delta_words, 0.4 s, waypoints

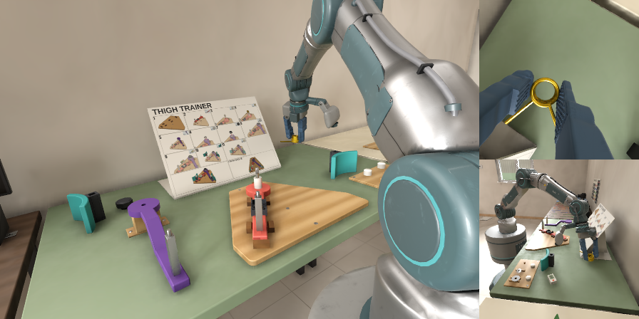R 228 230 982, 11 93 36, 75 16 -64, 34. Base. Camera 321, -2 29 96, 100 7 0

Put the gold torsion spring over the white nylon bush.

R left 28 up 32 near 47 tipaway 4 cw 41 tipleft 18 close 10 B500500500
